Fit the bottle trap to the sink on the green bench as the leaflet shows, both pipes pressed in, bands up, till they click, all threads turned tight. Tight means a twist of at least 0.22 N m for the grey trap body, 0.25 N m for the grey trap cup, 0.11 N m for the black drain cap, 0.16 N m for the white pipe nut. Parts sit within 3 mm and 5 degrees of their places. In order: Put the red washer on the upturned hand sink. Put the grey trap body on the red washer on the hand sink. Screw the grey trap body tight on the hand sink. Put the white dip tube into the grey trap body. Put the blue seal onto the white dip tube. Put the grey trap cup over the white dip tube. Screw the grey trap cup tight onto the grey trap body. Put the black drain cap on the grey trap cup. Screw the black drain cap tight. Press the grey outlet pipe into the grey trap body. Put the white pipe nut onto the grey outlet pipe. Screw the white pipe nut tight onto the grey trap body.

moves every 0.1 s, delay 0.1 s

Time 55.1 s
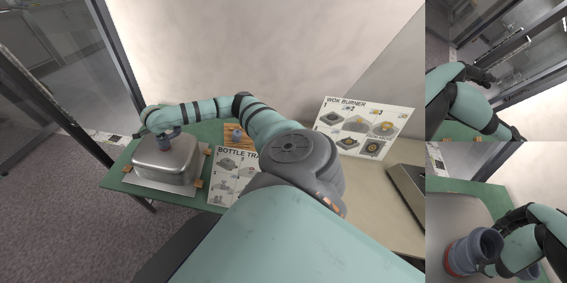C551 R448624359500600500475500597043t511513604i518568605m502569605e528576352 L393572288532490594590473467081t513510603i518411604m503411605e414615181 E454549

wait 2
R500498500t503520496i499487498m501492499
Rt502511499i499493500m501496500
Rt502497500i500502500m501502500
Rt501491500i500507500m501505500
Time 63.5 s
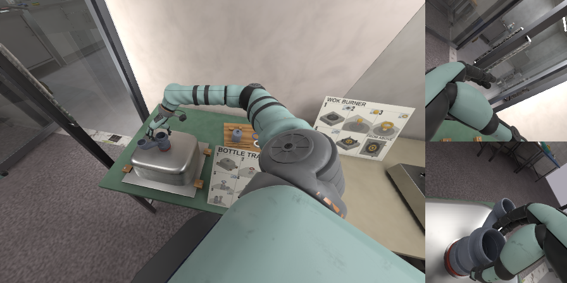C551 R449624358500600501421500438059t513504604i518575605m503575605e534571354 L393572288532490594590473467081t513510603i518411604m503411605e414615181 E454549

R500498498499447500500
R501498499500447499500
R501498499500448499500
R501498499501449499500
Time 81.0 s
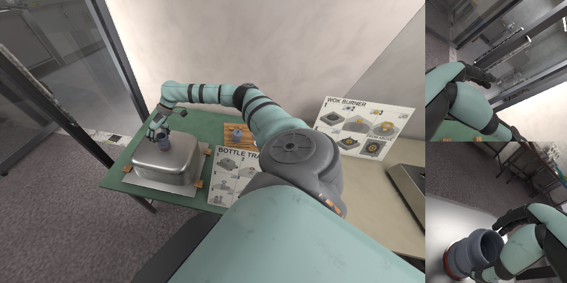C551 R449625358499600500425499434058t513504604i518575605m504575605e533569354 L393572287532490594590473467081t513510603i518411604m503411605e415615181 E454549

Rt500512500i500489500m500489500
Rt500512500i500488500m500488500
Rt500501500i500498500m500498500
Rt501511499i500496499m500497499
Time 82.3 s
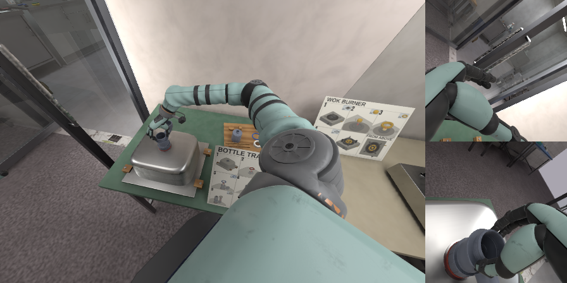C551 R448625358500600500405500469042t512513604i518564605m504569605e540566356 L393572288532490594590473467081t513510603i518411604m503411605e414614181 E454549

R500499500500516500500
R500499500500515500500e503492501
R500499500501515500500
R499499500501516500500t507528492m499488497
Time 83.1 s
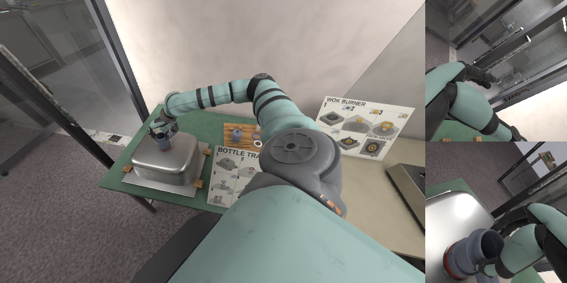C551 R448625359499600500400499506039t514513604i518564605m503565604e542562356 L393572288532490594590473467081t513510603i518411604m503411605e414615181 E454549

R500499499500505499500
R500499499500511499500
R500499499500513500500t502529492
R500499499500512500500
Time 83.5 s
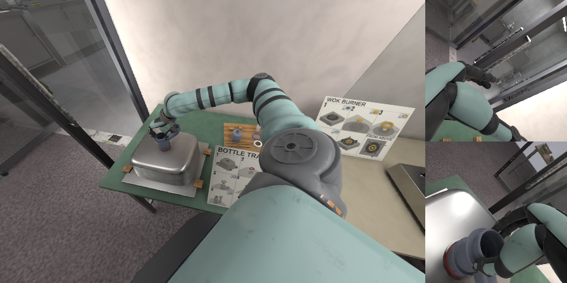C551 R448625359499600500401499517039t515513604i518565605m503565604e542562356 L393572288532490594590473467081t513510603i518411604m503411605e414615181 E454549

R500499499500512500500
R500499499501513500500
R500499500501513500500
R500499500500512500500
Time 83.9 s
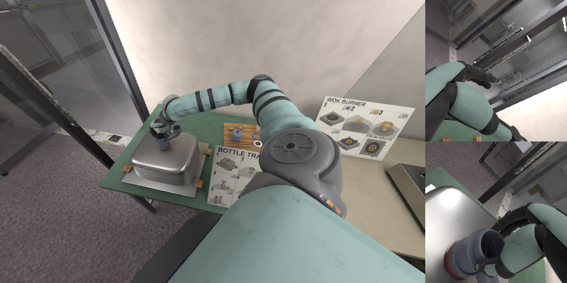C551 R448625358499600501406499535039t511513604i518565605m504566605e542564356 L393572288532490594590473467081t513510603i518411604m503411605e414615181 E454549

R500499501500508500500
hold
hold
Rt508522495i498487497m500495499
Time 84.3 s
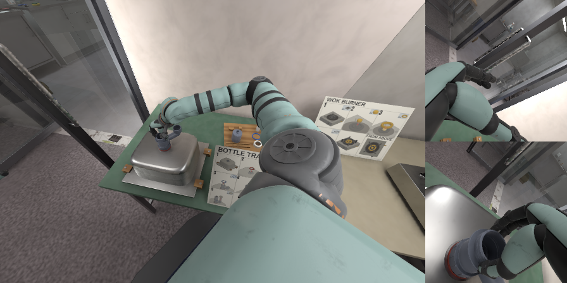C551 R448625358499600500409499543040t508513604i519565605m504566605e542564356 L393572288532490594590473467081t513510603i518411604m503411605e414615181 E454549

Rt503508500i499496500m500498500
Rt500499500i500501500m500501500
Rt500499500
Rt500499500i500502500m500502500
Rt500499500i500503500m500503500
Rt501495499i500506500m500507500
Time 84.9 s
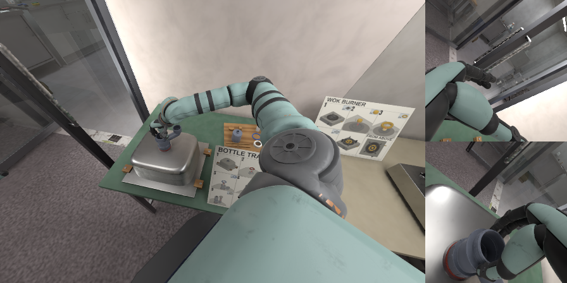C551 R448625359499600501410499543045t508510604i519567605m504568605e542564356 L393572288532490594590473467081t513510603i518411604m503411605e414615181 E454549

Rt503491499i499508500m500512500
Rt504493500i499506500
R500498499t503497500i499503500m499503500
R500498499500497500500t502500500m499497500
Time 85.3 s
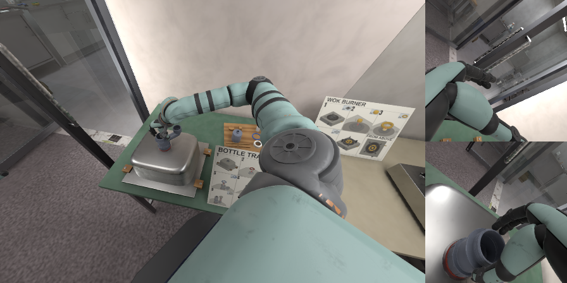C551 R448625359499600500410499543061t511503604i518574605m504579605e542564356 L393572288532490594590473467081t513510603i518411604m503411605e414615181 E454549

R501499498500480499500t501501500
R502499498500462499500
R502498499500454500500
R501498500500453500500
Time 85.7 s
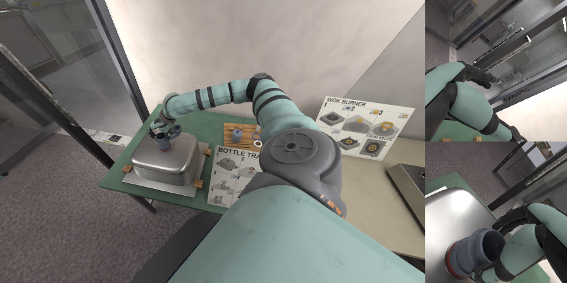C551 R449626358501600501400501497059t512504604i518575605m503575605e542561356 L393572288532490594590473467081t513510603i518411604m503411605e414615181 E454549

R500497500500451500500
R500497499499447501500
R500498498499445501500
R501499498499445500500
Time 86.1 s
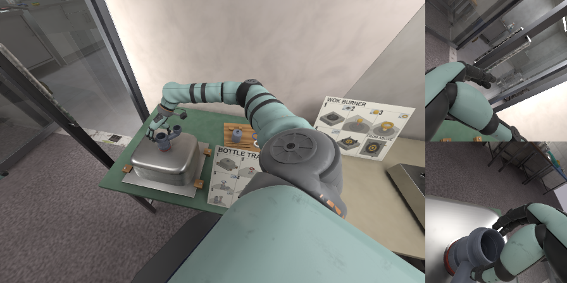C551 R449625359499600501431500428059t512504604i518575605m503575605e531568354 L393572288532490594590473467081t513510603i518411604m503411605e414615181 E454549

R501498498500456500500
R500497498500478500500
hold
R502499499501499499500
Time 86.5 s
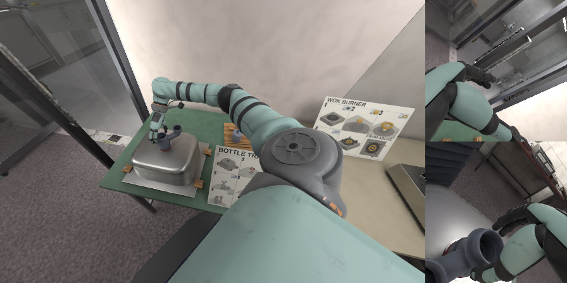C551 R449625358499600500465499407059t512504604i518575605m503575605e520569352 L393572287532490594590473467081t513510603i518411604m503411605e415615181 E454549

hold
Rt500507500i500494500m500495500
Rt500513500i500488500m500489500
Rt500514500i500487500m500488500
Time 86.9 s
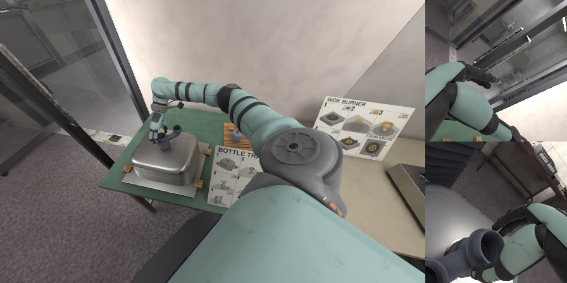C551 R449625358499600500465500406048t512509604i518569605m503570605e520569352 L393572287532490594590473467081t513510603i518411604m503411605e415615181 E454549

Rt500503500i500496500m500495500
Rt501510499i500496499m501498499
Rt502523496i499489498m501495499
Rt503532492i499482496m501491498
hold
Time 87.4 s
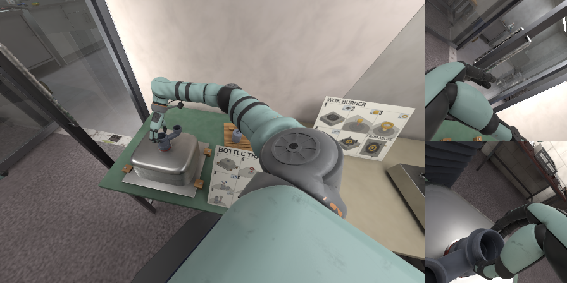C551 R449625358499600500465500406043t513512604i518567605m503569605e520569352 L393572287532490594590473467081t513510603i518411604m503411605e415615181 E454549

R501498498500503500500t503532490i499479495m501488497
R501498498500508500500
R501498499500512500500
R500499499500514500500
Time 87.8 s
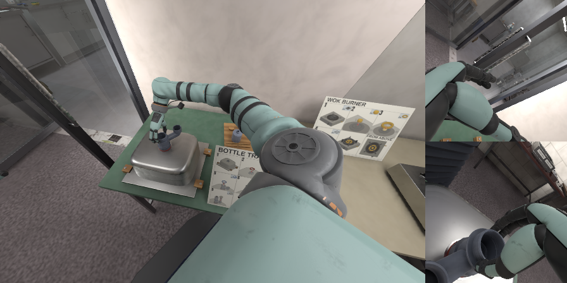C551 R449625358500600500458500409041t510513604i518565605m504569605e523569353 L393572287532490594590473467081t513510603i518411604m503411605e415615181 E454549

R500499499500514500500e511497503
R499499499500514500500
R499499499500512500500t511531491i498482496m499487497
hold
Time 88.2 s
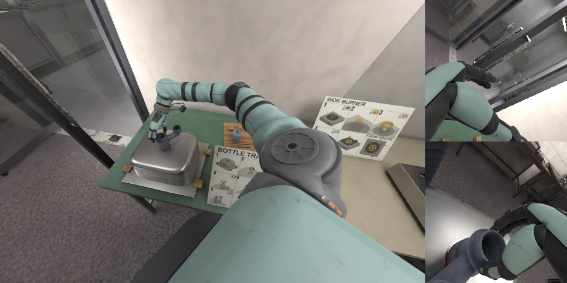C551 R449625358500600500441500419040t504514603i520563605m505570605e527568354 L393572288532490594590473467081t513510603i518411604m503411605e414615181 E454549

Rt514531491
hold
Rt516531491
Rt509518497i498491498m499493498
Rt500502500i500499500m500499500
Rt498500500i500501500m500501500
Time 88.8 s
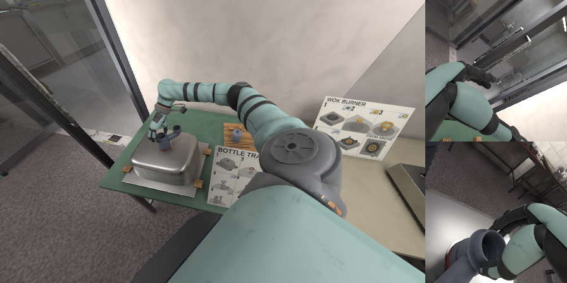C551 R449625358500600499439499421042t505512604i521564605m504569605e527568354 L393572288532490594590473467081t513510603i518411604m503411605e414615181 E454549

Rt499499500i500502500m500502500
R500499499501501500500t500499500i499502500m500503500
Rt500499499i500503500m500504500
Rt503491500i499509500m500508500
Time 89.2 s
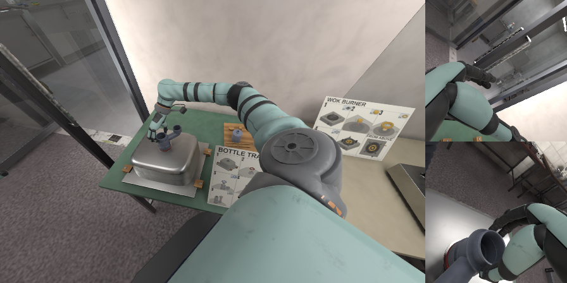C551 R449625358500600500438500422046t504510603i520565605m504572605e528568354 L393572288532490594590473467081t513510603i518411604m503411605e415615181 E454549

Rt507491500i499512500
R500498499t507494501i498508500m500503500
Rt505499501i498502500m500499500
R501492499t503501501m499497500
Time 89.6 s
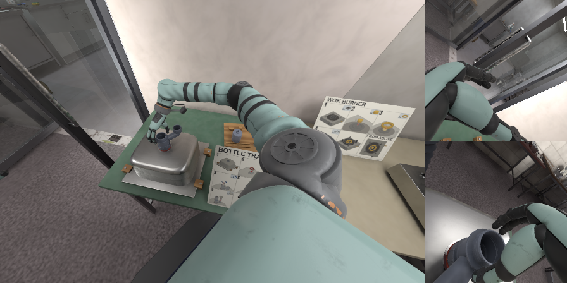C551 R449625358500600500438500422062t511502604i519576605m504578605e528568354 L393572287532490594590473467081t513510603i518411604m503411605e415615181 E454549

R501480499t502502500
R501469500500501501500m500498500
R502463501501504502500m500499500
R506466506503509503500
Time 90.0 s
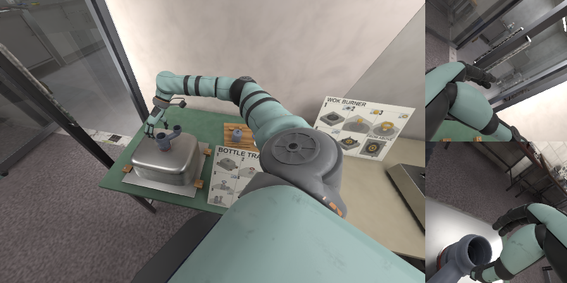C551 R449614359498600501436500423059t512504604i518575605m503575605e531562356 L393572287532490594590473467081t513510603i518411604m503411605e415615181 E454549

R513477515505516507500
R519488523507521510500
R525495529508523511500e547492497
R529499532508524512500e547491494
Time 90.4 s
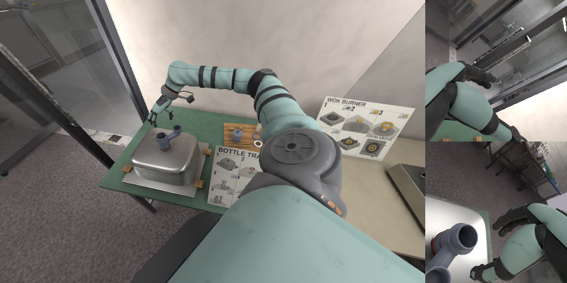C551 R456607369488598513416497445058t513504604i518575605m503575605e548558356 L393572287532490594590473467081t513510603i518411604m503411605e414615181 E454549

R532501534508524512500
R534501534507523511500
R536502534507522510500
R538503533507522509500
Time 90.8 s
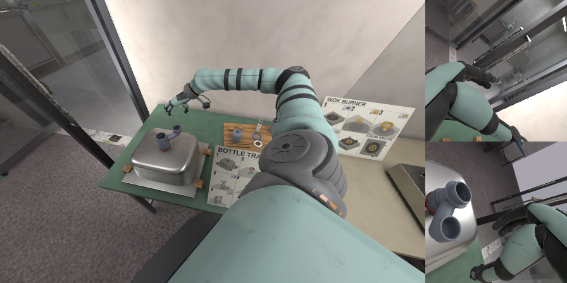C551 R470608385479593530404486477058t513504604i518575605m503575605e566554351 L393572288532490594590473467081t513510603i518411604m503411605e414614181 E454549

R539503531505522508500
R540503529504521508500
R542503528504520507500
R543503526503519506500
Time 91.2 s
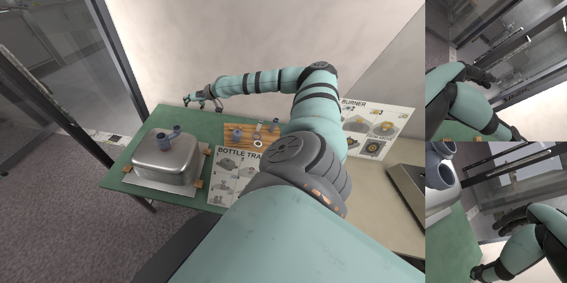C551 R488610399480588543403475507058t513504604i518575605m503575605e577548346 L393572288532490594590473467081t513510603i518411604m503411605e414614181 E454549

R543503524502519505500
R545504523501520505500
R547504523500520505500
R548504521498520504500
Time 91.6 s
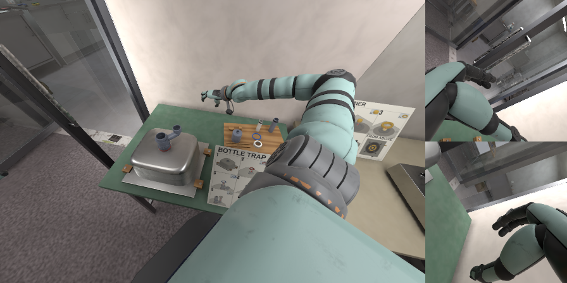C551 R508613409486587548412467534058t513504604i518575605m503575605e587553340 L393572288532490594590473467081t513510603i518411604m503411605e414614181 E454549

R548505518497520503500
R548505516497520503500
R549506515496520503500
R550507513494520503500
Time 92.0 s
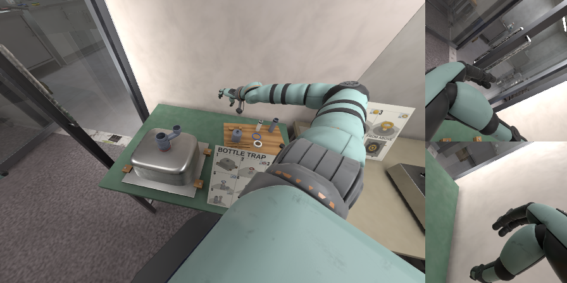C551 R529616417495589545427466560058t513504604i518575605m503575605e594556334 L393572288532490594590473467081t513510603i518411604m503411605e414614181 E454549

R550508510493520504500
R551510508492520504500
R551511506491521503500
R550512504490521503500
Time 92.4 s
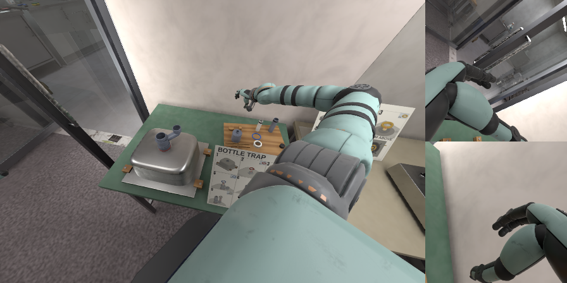C551 R551621421501594534451471582058t513504604i518575605m503575605e597554331 L393572288532490594590473467081t513510603i518411604m503411605e414615181 E454549

R549514502489521504500
R548517501488522504500
R546520499488522504500
R543524498488522503500
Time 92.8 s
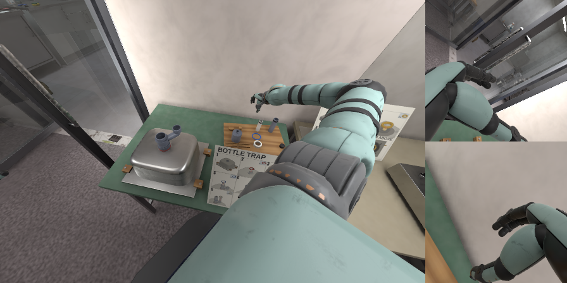C551 R572629421502599516481485597058t513504604i518575605m503575605e596552332 L393572288532490594590473467081t513510603i518411604m503411605e414615181 E454549

R538528498489521503500
R528529497491518503500
R516527497493513502500
R507519498496508501500
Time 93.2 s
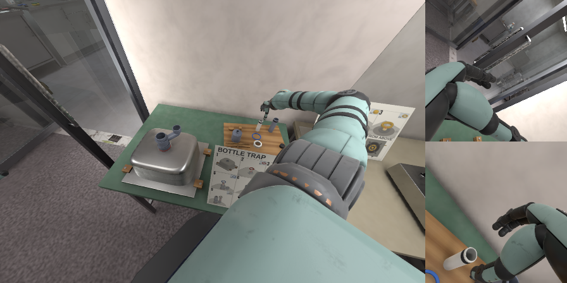C551 R585642420500600501508499600058t513504604i518575605m503575605e594563332 L393572288532490594590473467081t513510603i518411604m503411605e414614181 E454549

R501508498
hold
R500498498
hold
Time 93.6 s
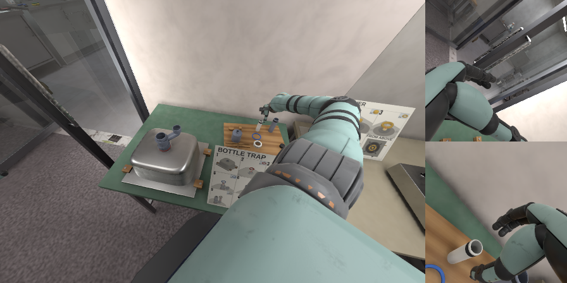C551 R585644420500600500511500599058t513504604i518575605m503575605e594565333 L393572288532490594590473467081t513510603i518411604m503411605e414614181 E454549

R500504501t500506500i500494500m500495500
R500515505
R499522507500500499500t500506500i500494500m500495500
R499521505i500498500m500499499
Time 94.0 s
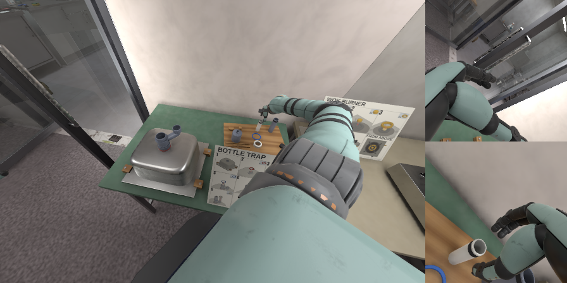C551 R585651422500600500511500599048t513509604i518569605m503570605e590572334 L393572288532490594590473467081t513510603i518411604m503411605e414615181 E454549

R499517502t500509500i500494500m500497500
R500514500t500501500i500499500m500499500
R500510498m500498500
R500504498
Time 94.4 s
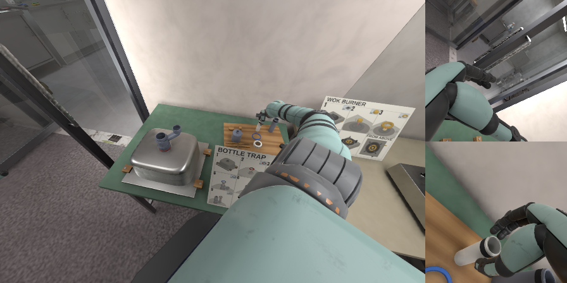C551 R585658423500600500511500599042t513513604i518567605m503568605e586579335 L393572288532490594590473467081t513510603i518411604m503411605e414614181 E454549

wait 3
R500498499
Rt500505500i500495500m500495500
Rt500510500i500490500m500490500
Rt500511500i500488500m500488500
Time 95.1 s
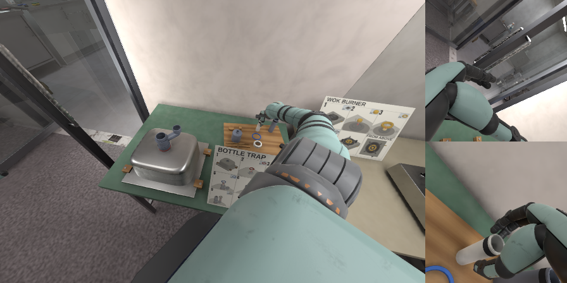C551 R585658423501600500511500599039t513514604i518565605m503565605e586579335 L393572288532490594590473467081t513510603i518411604m503411605e414614181 E454549

Rt500511500i500489500m500488500
Rt500510500i500495500m500495500
Rt500498500i500501500m500495500
Rt501502499i499497499m500499499
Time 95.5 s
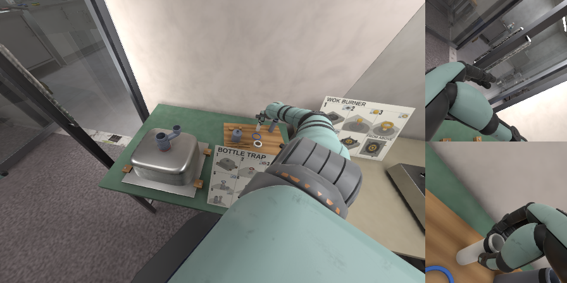C551 R585658423501600500511500599020t512523605i518556606m503554606e586579335 L393572288532490594590473467081t513510603i518411604m503411605e414614181 E454549

Rt501507497i499493498m500497498
Rt501511497m500498499
hold
Ri500494499
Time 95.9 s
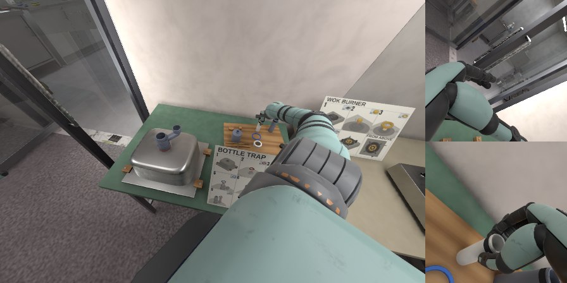C551 R585658423501600500511500599019t513523604i517555605m503553605e586580335 L393572288532490594590473467081t513510603i518411604m503411605e414614181 E454549

Rm500497499
Ri500493498
hold
Rt500510498
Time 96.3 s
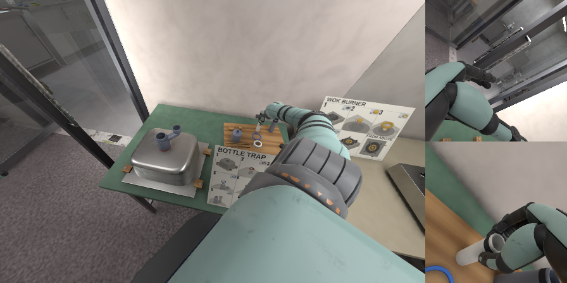C551 R585658423501600500511500599018t513523604i518554605m503553605e586579335 L393572288532490594590473467081t513510603i518411604m503411605e414614181 E454549

hold
Ri499493498
R499497499t501511497m501497499
hold
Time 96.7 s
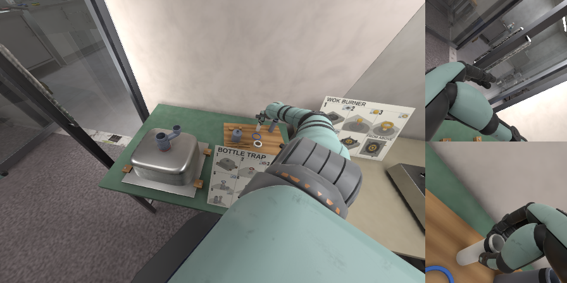C551 R585658423501600500511500599018t512523604i518554605m503553605e586579335 L393572288532490594590473467081t513510603i518411604m503411605e414614181 E454549

Ri500492498
Rt501512497
Rm500496499
R500497498m500496498
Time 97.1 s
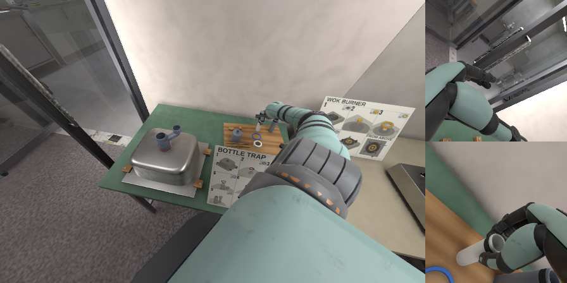C551 R585658423501600500511500599018t512523604i518554605m504553605e586579335 L393572288532490594590473467081t513510603i518411604m503411605e414614181 E454549

R500492498t502512496
R500485498
R500480498
R500478499
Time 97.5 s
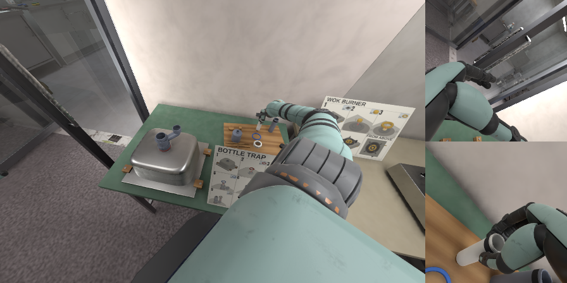C551 R585653423501600500511500599018t512523604i518554605m504553605e589575334 L393572288532490594590473467081t513510603i518411604m503411605e414614181 E454549

R500478499
R500479498
R499485498
hold
